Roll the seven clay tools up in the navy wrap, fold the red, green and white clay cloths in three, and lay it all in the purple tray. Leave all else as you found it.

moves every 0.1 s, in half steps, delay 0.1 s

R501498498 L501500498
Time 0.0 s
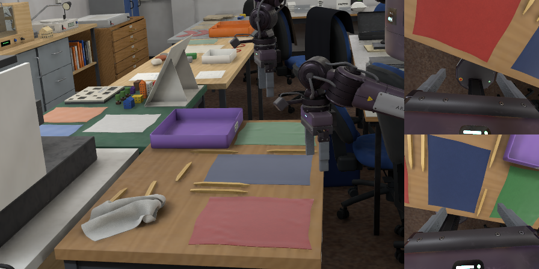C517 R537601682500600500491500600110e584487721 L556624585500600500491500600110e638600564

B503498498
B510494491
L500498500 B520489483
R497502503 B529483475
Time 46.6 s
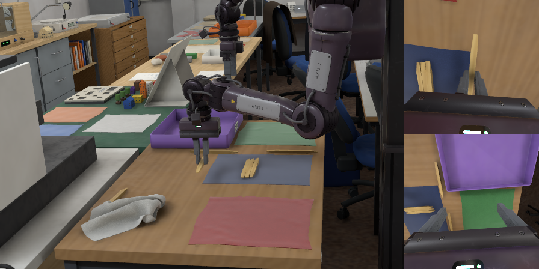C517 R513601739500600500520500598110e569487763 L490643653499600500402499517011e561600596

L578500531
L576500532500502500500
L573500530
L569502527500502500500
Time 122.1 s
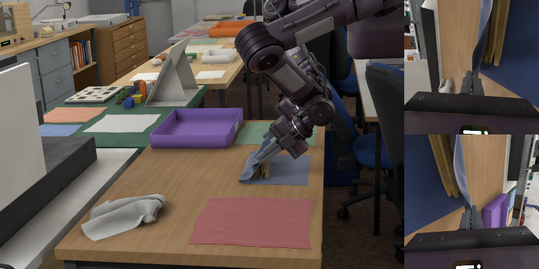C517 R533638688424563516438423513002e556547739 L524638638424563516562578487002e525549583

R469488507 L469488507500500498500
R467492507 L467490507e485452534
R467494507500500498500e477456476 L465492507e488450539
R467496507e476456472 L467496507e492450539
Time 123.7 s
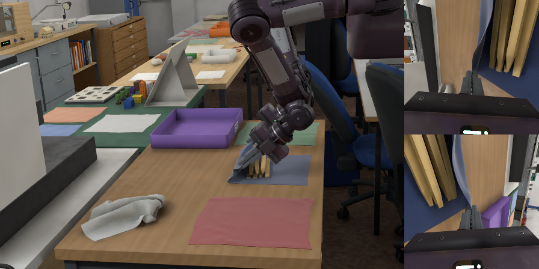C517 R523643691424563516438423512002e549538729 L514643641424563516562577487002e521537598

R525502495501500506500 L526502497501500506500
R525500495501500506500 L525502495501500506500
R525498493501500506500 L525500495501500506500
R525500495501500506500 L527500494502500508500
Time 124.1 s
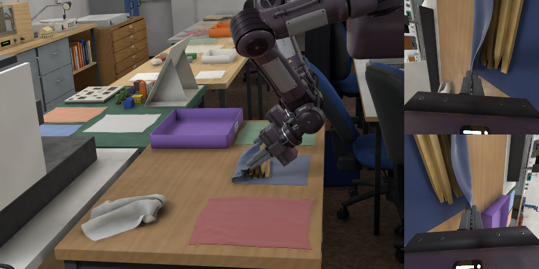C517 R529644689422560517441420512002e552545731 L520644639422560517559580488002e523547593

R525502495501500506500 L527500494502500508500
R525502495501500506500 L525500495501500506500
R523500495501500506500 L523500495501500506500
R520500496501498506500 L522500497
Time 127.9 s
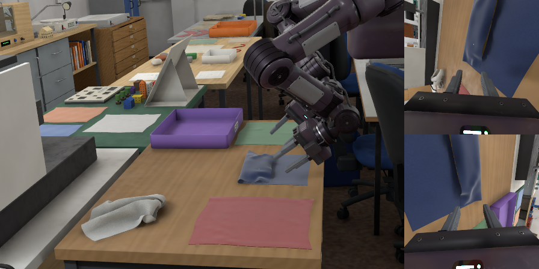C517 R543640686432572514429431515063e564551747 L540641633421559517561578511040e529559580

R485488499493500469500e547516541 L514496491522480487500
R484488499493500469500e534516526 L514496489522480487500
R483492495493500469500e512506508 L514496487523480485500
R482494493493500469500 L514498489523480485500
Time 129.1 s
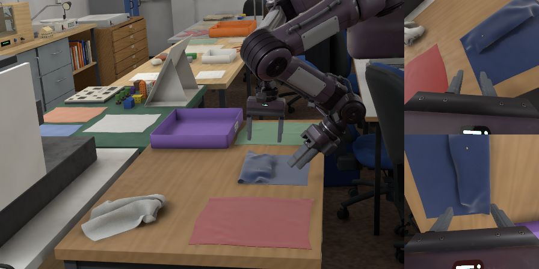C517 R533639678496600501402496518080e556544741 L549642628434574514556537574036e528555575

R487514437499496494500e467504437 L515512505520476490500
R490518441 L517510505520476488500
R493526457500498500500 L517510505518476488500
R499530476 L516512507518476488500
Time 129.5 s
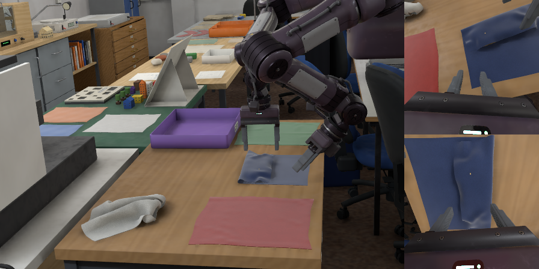C517 R529643665500600500401500516080e551546728 L552645629438577513543520588036e529557574

R500530492 L514512507518476490500
R502524498 L516510507516476490500
R502516502500500502500 L515510505514478491500
R502506500 L511508504512482491500
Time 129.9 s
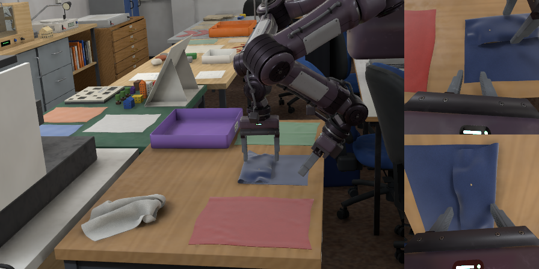C517 R529649663501600500401501516080e551549726 L555647630441580512529507595036e530558574

R502502500 L507504503507490494500
L504502501504496497500
hold
hold
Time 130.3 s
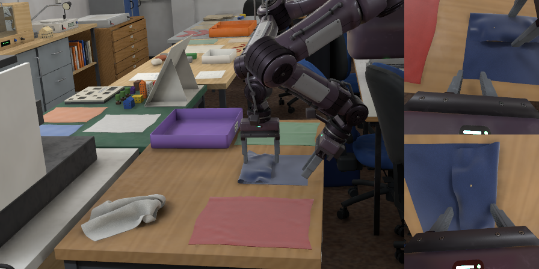C517 R529650663500600500401500515080e551549726 L556649631444582512520499598036e530558573

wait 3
L502498502
hold
hold
R502502502 L502500502
R502506502 L503504504
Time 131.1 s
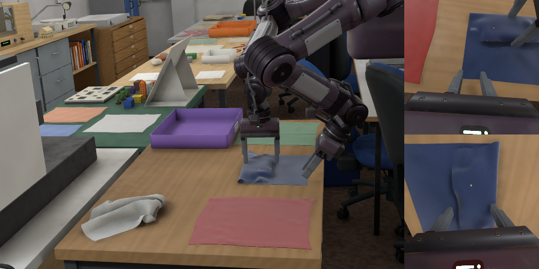C517 R529650663500600500401500515080e551549726 L556649631444582512520499598036e530558573

R504512501 L503508504
R504516499500498500497 L503512504
R502512500 L503514505498500500500
R502506500 L503514505
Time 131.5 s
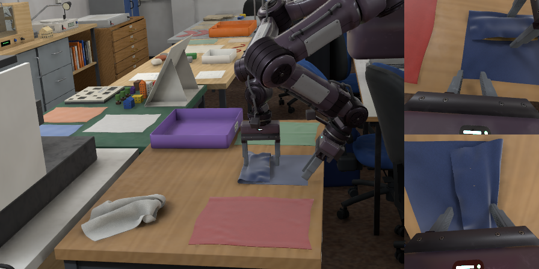C517 R529653663500600500401500515080e551551725 L556651632444582512520499598036e531560575

L502510502
L502506502
R502498502498500500497 L500502502
hold
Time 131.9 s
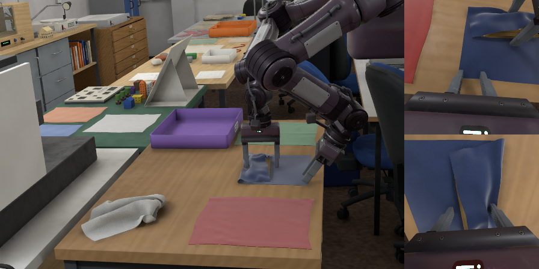C517 R530653663500600500401500515074e551551725 L556653632444582512520500598036e531561576

R502498502500500500497
hold
R500498500500500500497
hold
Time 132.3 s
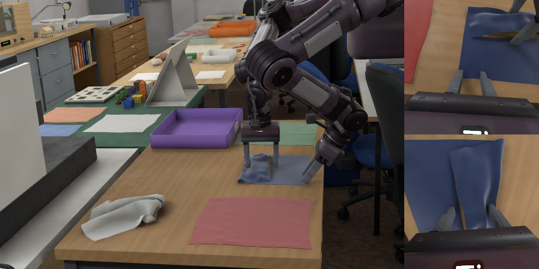C517 R529653663500600500401500515068e551551725 L556653633444582512520500598036e531561576

R502500500500500500497
hold
R502500502500500500496
R502498502
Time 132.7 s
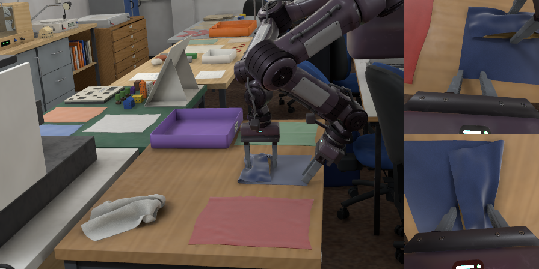C517 R529653663500600500401500515062e551551725 L556653632444582512520500598036e531561576

hold
R502498500500500500497
R502500500500500500497
R502500500500500500496
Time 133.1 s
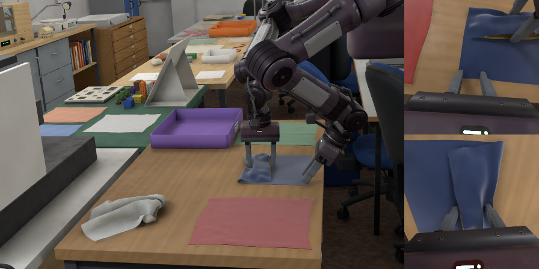C517 R529653663500600500401500515059e551551725 L556653632444582512520500598036e531561576

hold
R502498502500500500497
hold
R502500502500500500497
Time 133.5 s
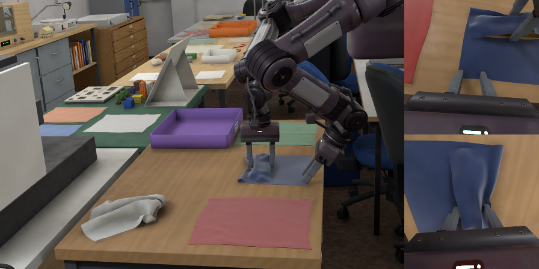C517 R529653663500600500401500515052e551551725 L556653632444582512520500598036e531561576

hold
R502500502500500500497
hold
R502500500500500500497
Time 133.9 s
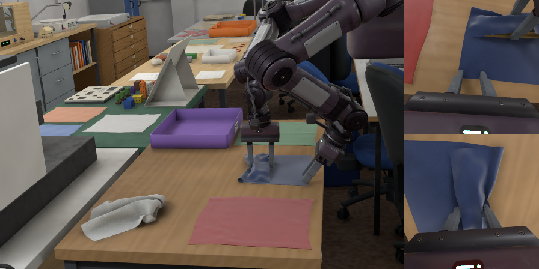C517 R529653663500600500401500515047e551551725 L556653632444582512520500598036e531561576

hold
R502500500500500500497
R502500502500500500497
R502500502500500500497
R500500502500500500497
R502500500500500500497
R502500500500500500497
R502500500500500500497
R502500502500500500497
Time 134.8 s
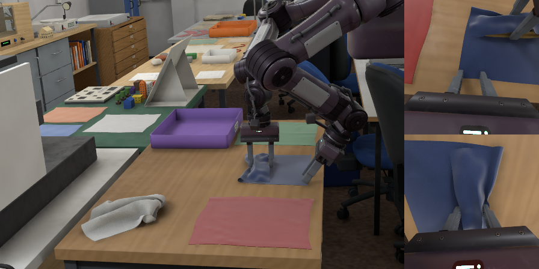C517 R529653663500600500401500515046e551551725 L556653632444582512520500598036e531561576

R502500502500500500497
R502500502500500500497
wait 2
R502498500
R500496500500502500500
R496492501500504500497
R490490502500504500497
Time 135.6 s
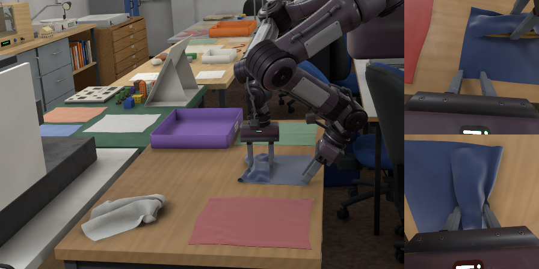C517 R529653663500600500401500515046e551551725 L556653632444582512520500598036e531561576

R486492503500504500497
R485496505500504500497
R483496506500502500497
R480498504500502500497
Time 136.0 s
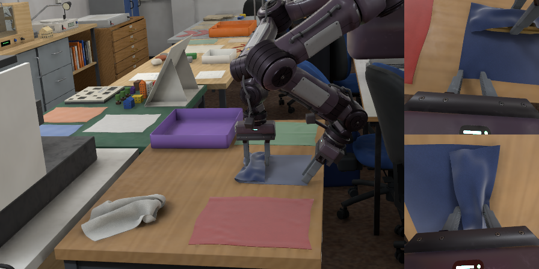C517 R525652664500600500402500518046e551550725 L556653632444582512520500598036e531561576

R482498504500502500497
R485500505500502500497
R489502504498502502497
R492504502498502502497
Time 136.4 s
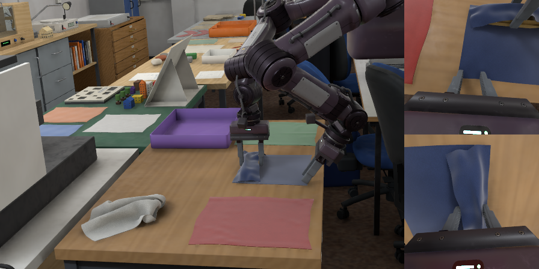C517 R522652664501600500402501520046e550550724 L556653632444582512520500598036e531561576

R496504503500500500497
hold
hold
R502498500
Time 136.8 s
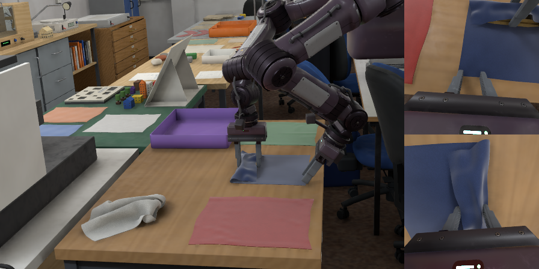C517 R520653665500600500402500520046e550550724 L556653632444582512520500598036e531561576

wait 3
R502500500500500500513
hold
hold
R502498502
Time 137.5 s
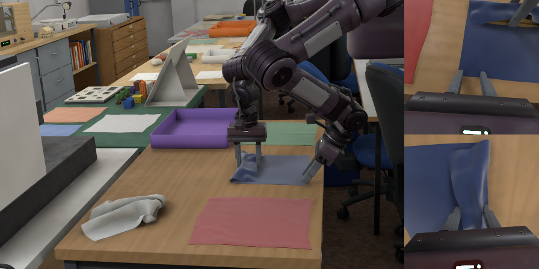C517 R520653665500600500402500520046e550551723 L556653632444582512520500598036e531561576

hold
hold
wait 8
R502496500
R502490500 L502498500
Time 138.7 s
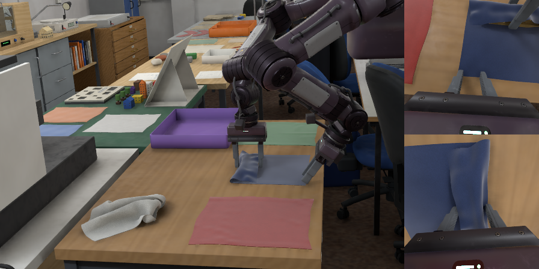C517 R520653665500600500402500520059e550551723 L556653632444582512520500598036e531561576

R502480500 L500494500
R502470502 L500492500
R505462503500502502500 L500492500
R507458505500506502497e497476513 L500494502500500498500
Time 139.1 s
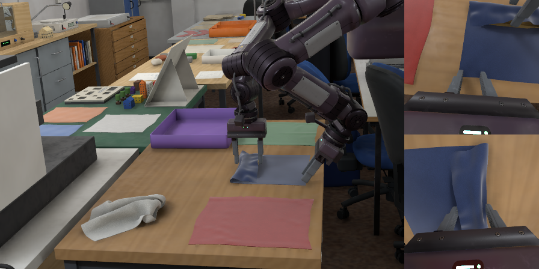C517 R520648665500600500402500520059e550548725 L556652632444582511520500598036e531560575

R516464509501512506497 L500496502499500496500
R523476514502518510497 L500498500499500496500
R530486518500524512500 L500498502499500496500
R537492523500528512497 L500500502499498496500
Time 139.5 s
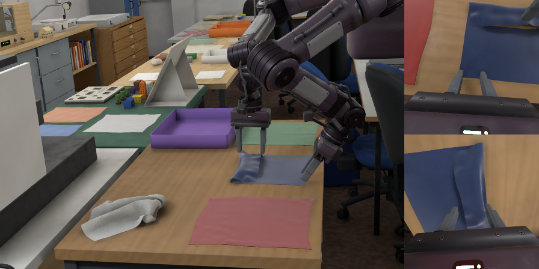C517 R523641667494600501405494531056e552545732 L555651633446583511520500598036e532561571

R540496524501528514500 L500500502499500496500
R539496522499528516497 L500498500499500496500
R539498522499530516500 L500498500
R539498522497530515497 L500500502500500498500
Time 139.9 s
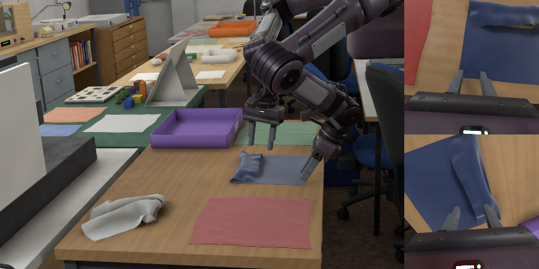C517 R532641672483599503416484551050e556547739 L555651633449585510520500598036e534561568

R539496522497530515500 L500500502499500496500
R539496522497530515497
R537498521495528515500
R537498519495528515497e516510519
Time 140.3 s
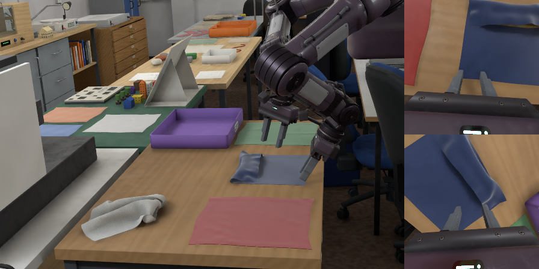C517 R540640677473596505432477569044e561550744 L555651633450586510520500598036e535562565

R536502515493530514500e514512509
R533506510492530512497e514516507
R529508504492530512500e513524501
R529510500490530510500e514526499
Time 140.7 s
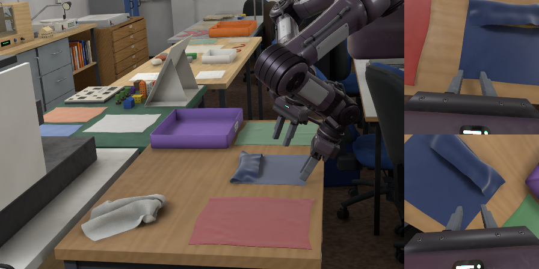C517 R547641680464593507452475584038e564554746 L555651633450586510520500598036e535562566

R528510498489530508500e514526499
R528510498489530508500e516528499
R528510496488530511500
R528512498488530511503e532536506
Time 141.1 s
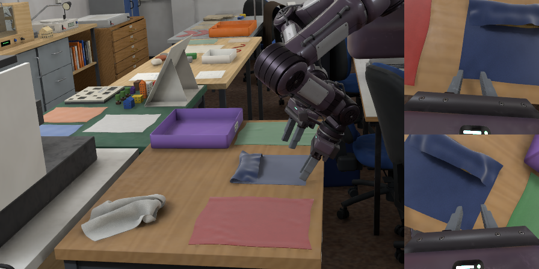C517 R552643680460591508472479594038e567559746 L555651633450586510520500598036e535561566

R528510498488530509500e543540511
R528510498488530509500e544536517
R528510498486528511500e536516517
R526510499486528511503e513498514
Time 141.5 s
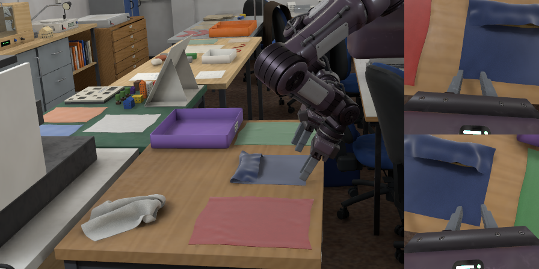C517 R558646679456589509496488599038e576567748 L555651633450586510520500598036e535561566

R526510497488526509497e493488504
R522512497489522508500e479482496
R516516497491516506497e472482492
R508514498495508503497e473486489
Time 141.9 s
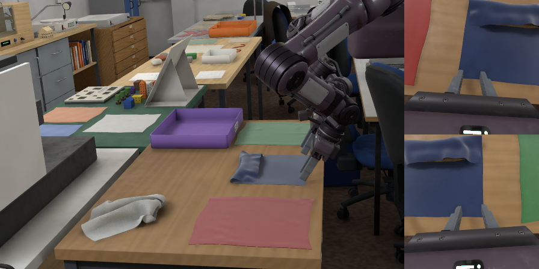C517 R564649679451587511518498598038e575566748 L555651633450586510520500598036e535562565

R506510499e482488493
R504504499e491492498
R502502502500500500500e498496500
Re498498500
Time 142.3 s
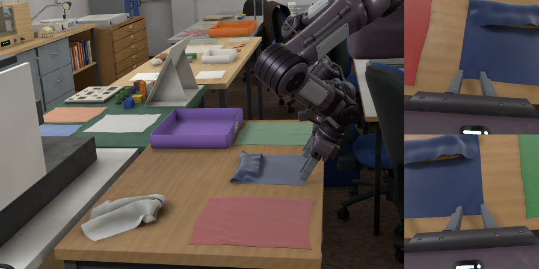C517 R564651679451586510520500598037e572564747 L555651633450586510520500598036e535562565

R502498500500500500503
R502498498500500500503
R502500500500500500503
R502500500500500500503
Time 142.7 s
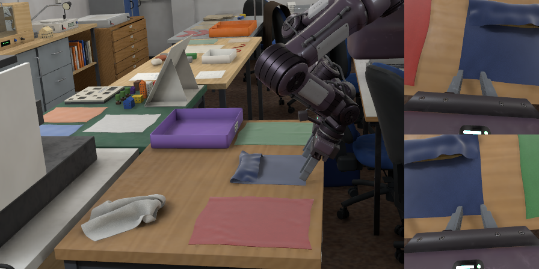C517 R564651679451586510520500598037e573565747 L555651633450586510520500598036e535562565

R502498500500500500497
hold
R502500500500500500497
R502500500500500500497
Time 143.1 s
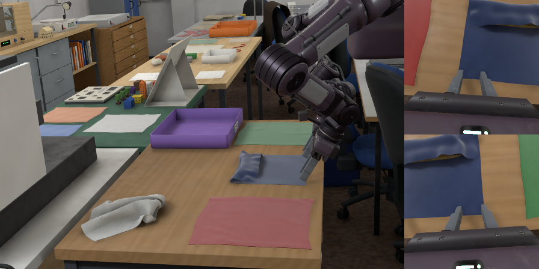C517 R564651679451586510520500598040e573565748 L555651633450586510520500598036e535562565

hold
hold
L502500500500500498504
R502502500 L500502500
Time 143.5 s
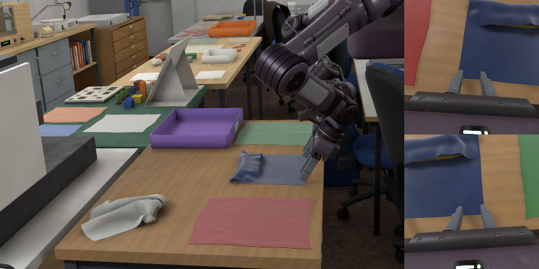C517 R564651679451587510520500598037e573565748 L555651633450586510520500598036e535562565

R500506500 L500506498
R498508500 L500510498
R500508500e494490499 L500508500500502500497
R502504500
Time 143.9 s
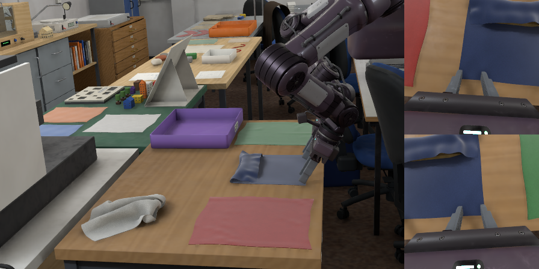C517 R564653679451586510520500598037e571564747 L554653633451587510520500598040e534561566

L502500500
R502500500500500500497
R502500500500500500509 L502500500
R502500500
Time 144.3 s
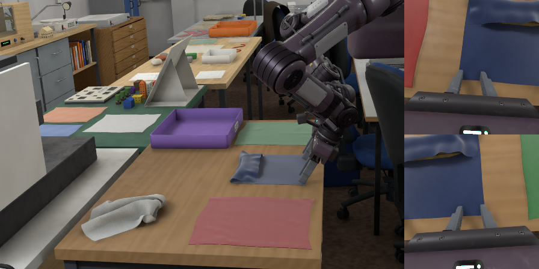C517 R564653679451586510521500598037e571563747 L554653633451587510521500598037e534561567

hold
hold
R502500500
hold
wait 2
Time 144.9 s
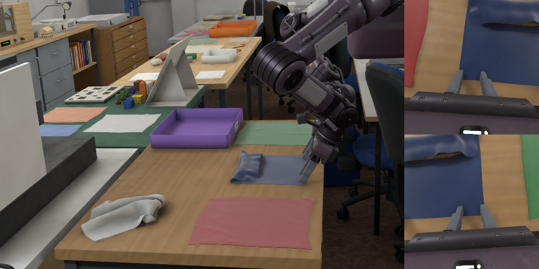C517 R564653679451586510520500598036e571563747 L554653633451587510521500598037e534561567

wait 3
R502502500 L502502500
L502504500
R502504500
hold
hold
R502502500
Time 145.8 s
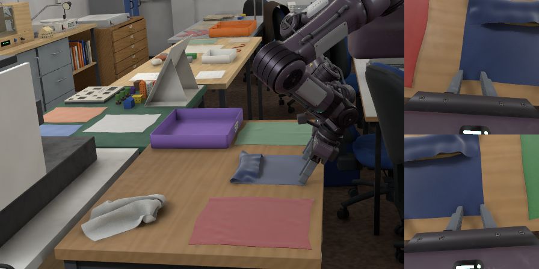C517 R564653679451586510520500598036e571563747 L554653633451587510520500598037e534561567

hold
R502502500500500500496 L502504500500500498496
R502504498 L502504502
R501504496500500500490 L503504504500500500490
R501502496500500498490 L503504504500500500490
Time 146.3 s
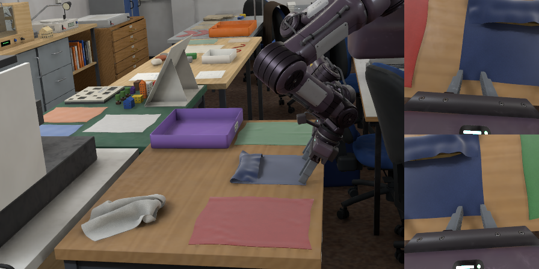C517 R564653679450586511521500598036e571564747 L554653633451587510520500598036e534561567

R499502496 L503506504
R499502496 L500504502500500500497
R501504494 L501504504500500500495
R501504494498500500490 L501506504
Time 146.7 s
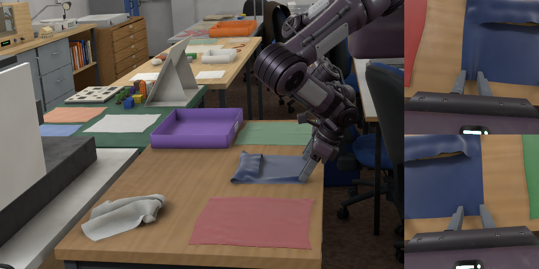C517 R564653678451587510520500598027e573565747 L555653634451587510520500598021e535562567

R501502496500500500490 L500506502500500498496
R499502496500500500490 L501506504
R499502496500500500490 L503506504498500500497
R499502496500500500490
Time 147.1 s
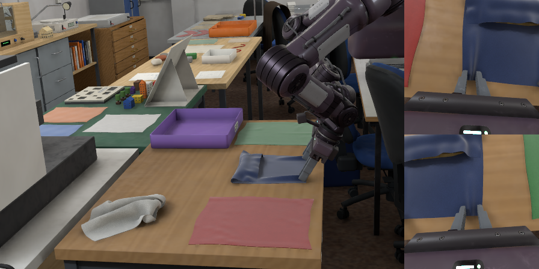C517 R564653677451586510520500598017e573566746 L555653635451587510520500598014e536564566

R500502498500500500493 L500506502500500500496
R500504498 L501506504
R500504498500500500497 L500504502500500500497
R500502498 L502506502
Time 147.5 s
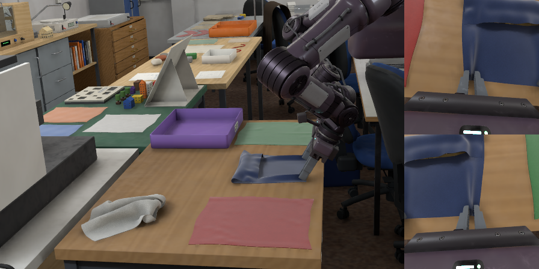C517 R564653676451586510520500598005e573566746 L555653636451587510520500598006e536564567

R500502498500500500497 L502506502498500498497
R500504498
R500504498 L500506500
L500504502
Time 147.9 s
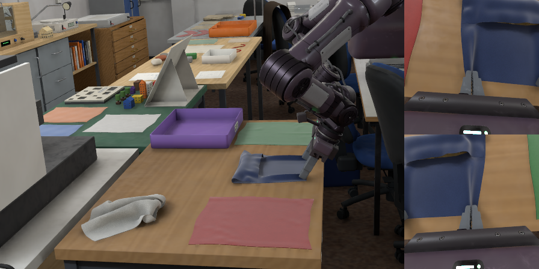C517 R563653675451586510520501598002e573567746 L555653637451587510520500598002e537566566

R500502498 L500504502500500500500
hold
hold
R500504500
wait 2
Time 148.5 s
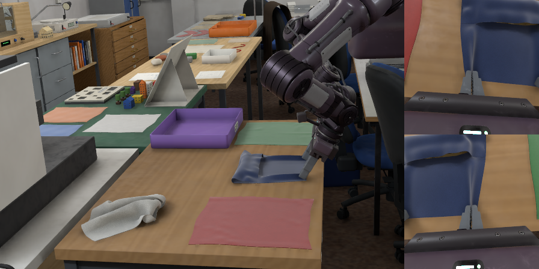C517 R563653675451586510520500598002e573567746 L555653637451587510520500598002e538566566

hold
hold
hold
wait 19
Re508498509
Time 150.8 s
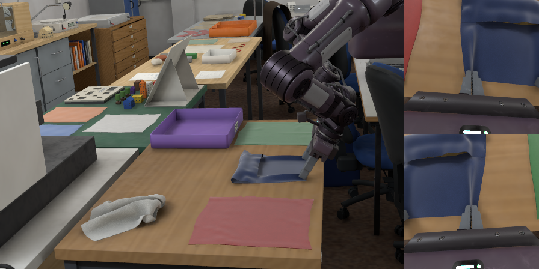C517 R563653675451586510520500598002e573567746 L555653637451587510520500598002e538566566

hold
hold
R500500500e506494507 L500502500
R498496500e512496510 L500498500
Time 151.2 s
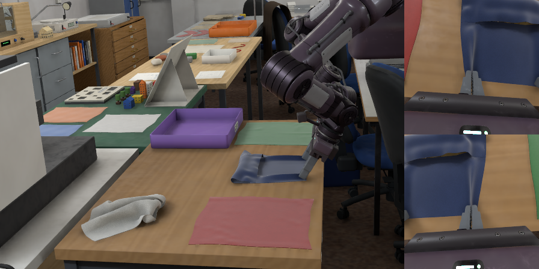C517 R563653675451587510520500598002e575567748 L555653637451587510520500598002e538566566

R496484501500500498500 L496486503500500498500
R492472500 L495472503
R490464502499500496500 L492462502499502496500
R485456499499500494500 L489454506499502496500
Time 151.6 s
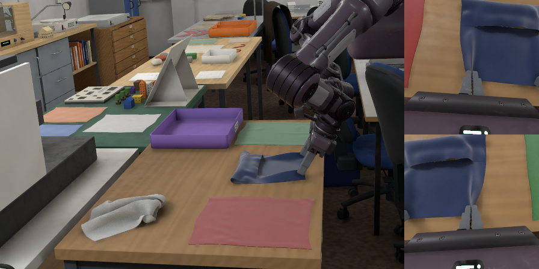C517 R561648675453588509520500598002e584569753 L554648638454588510521500598002e544568558

R482456502499500494500 L485456505499500494500
R480460504499500494500 L481460506499500494500
R475464505499500494500 L475464505499500494500e601542467
R475466505499500494500 L473466508499500494500e605544484
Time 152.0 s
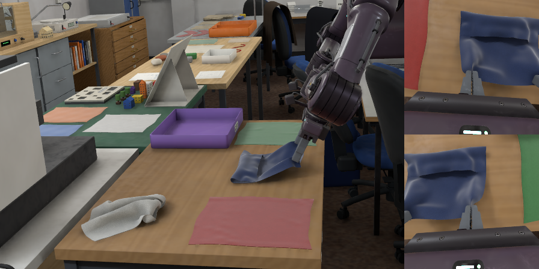C517 R557639676459591508520500598002e609579754 L549639639459591509521500598002e566578547

R470466504499500494500e597546453 L471466508499500494500
R467468507498502492500e593550428 L467466509499500494500
R463468510498502492500 L463468508498498492500
R459472511498500490500 L458472507498498490500
